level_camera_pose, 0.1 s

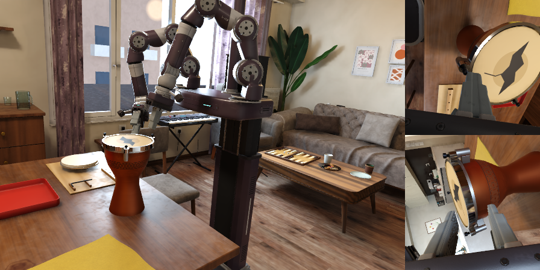R -264 289 1176, 4 38 -93, -3 93 37, 46. L -175 253 1094, -24 95 -20, -72 -31 -62, 0. Base. Camera 575, 2 24 97, 100 -8 0
R434572544504538407497593537046 L456563524476595480428469438000 B500500500

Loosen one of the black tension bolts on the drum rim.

L456563522477595481427470438000
